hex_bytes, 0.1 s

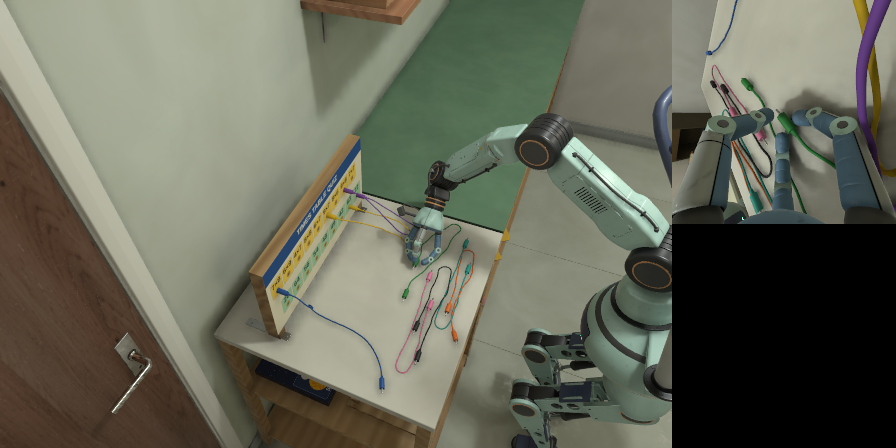R 164 1179 940, -36 64 -68, 30 76 57, 27, tips 0 -22 147, 16 11 145, -21 9 147. Base. Camera 1198, -4 73 68, 100 6 0

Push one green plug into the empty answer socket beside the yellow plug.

800800800800800800C7B8008228007E67D77F98287D17FA800800800
